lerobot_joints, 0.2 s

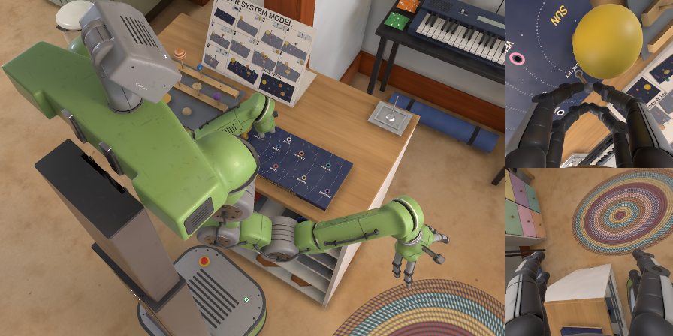R joints 52 -11 56 84 133 131 -93, 378 -574 1076, 26 -33 -91, -96 6 -29, 126, tips 18 -74 147, 18 74 147, -18 74 147, -18 -74 147. L joints -28 -3 23 91 117 120 36, 508 80 935, 36 24 -90, 50 77 40, 10, tips 19 13 146, 18 -14 145, -18 -5 146, -18 6 146. Torso joints 815. Base. Camera -215 -575 2260, 36 37 -85, 67 -74 -3
{"right_j1.pos": 51.7, "right_j2.pos": -11.1, "right_j3.pos": 56.1, "right_j4.pos": 83.6, "right_j5.pos": 132.5, "right_j6.pos": 130.6, "right_j7.pos": -93.0, "right_grip.pos": 100, "right_thumb_x.pos": 18.4, "right_thumb_y.pos": -73.8, "right_thumb_z.pos": 146.7, "right_index_x.pos": 18.4, "right_index_y.pos": 73.7, "right_index_z.pos": 146.7, "right_middle_x.pos": -18.4, "right_middle_y.pos": 73.7, "right_middle_z.pos": 146.7, "right_ring_x.pos": -18.4, "right_ring_y.pos": -73.7, "right_ring_z.pos": 146.7, "left_j1.pos": -27.7, "left_j2.pos": -3.4, "left_j3.pos": 23.3, "left_j4.pos": 90.9, "left_j5.pos": 116.8, "left_j6.pos": 119.8, "left_j7.pos": 36.1, "left_grip.pos": 8, "left_thumb_x.pos": 19.3, "left_thumb_y.pos": 12.5, "left_thumb_z.pos": 145.5, "left_index_x.pos": 18.4, "left_index_y.pos": -13.7, "left_index_z.pos": 145.3, "left_middle_x.pos": -18.4, "left_middle_y.pos": -4.6, "left_middle_z.pos": 146.3, "left_ring_x.pos": -18.4, "left_ring_y.pos": 5.5, "left_ring_z.pos": 146.1, "t1.pos": 815.4, "forward.pos": 0.0, "left.pos": 0.0, "turn_left.pos": 0.0}

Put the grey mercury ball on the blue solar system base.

{"right_j1.pos": 51.7, "right_j2.pos": -11.1, "right_j3.pos": 56.1, "right_j4.pos": 83.5, "right_j5.pos": 132.5, "right_j6.pos": 130.6, "right_j7.pos": -93.0, "right_grip.pos": 100, "right_thumb_x.pos": 18.4, "right_thumb_y.pos": -73.8, "right_thumb_z.pos": 146.7, "right_index_x.pos": 18.4, "right_index_y.pos": 73.6, "right_index_z.pos": 146.7, "right_middle_x.pos": -18.4, "right_middle_y.pos": 73.6, "right_middle_z.pos": 146.7, "right_ring_x.pos": -18.4, "right_ring_y.pos": -73.6, "right_ring_z.pos": 146.7, "left_j1.pos": -27.6, "left_j2.pos": -3.3, "left_j3.pos": 22.9, "left_j4.pos": 90.8, "left_j5.pos": 117.1, "left_j6.pos": 119.2, "left_j7.pos": 36.6, "left_grip.pos": 0, "left_thumb_x.pos": 19.2, "left_thumb_y.pos": -1.4, "left_thumb_z.pos": 139.4, "left_index_x.pos": 16.4, "left_index_y.pos": 6.3, "left_index_z.pos": 136.3, "left_middle_x.pos": -18.4, "left_middle_y.pos": 18.3, "left_middle_z.pos": 132.9, "left_ring_x.pos": -18.4, "left_ring_y.pos": -17.2, "left_ring_z.pos": 133.8, "t1.pos": 815.4, "forward.pos": -0.1, "left.pos": 0.0, "turn_left.pos": 0.0}
